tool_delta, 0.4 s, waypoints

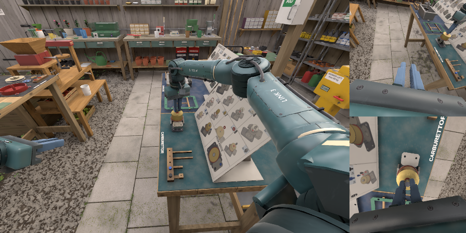R 12 402 587, 0 100 0, -91 1 -42, 12. L -355 320 290, 22 57 79, 96 0 -27, 12. Base. Camera 513, 0 61 79, 100 0 0

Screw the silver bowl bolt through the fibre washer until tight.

R500500505500500500488 B500500500
